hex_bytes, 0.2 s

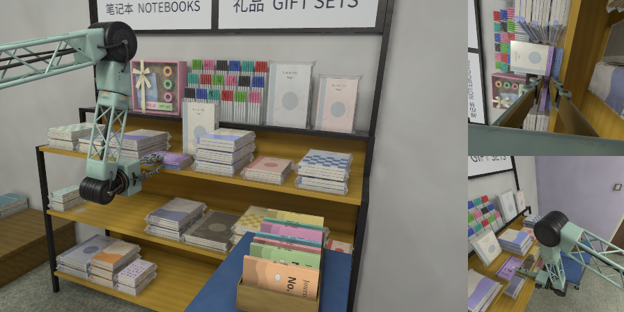R -306 387 1324, 37 -3 93, 1 100 3, 20. Base. Camera 590, 1 26 97, 100 -4 0

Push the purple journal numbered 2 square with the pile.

800805804800800800D82800800800
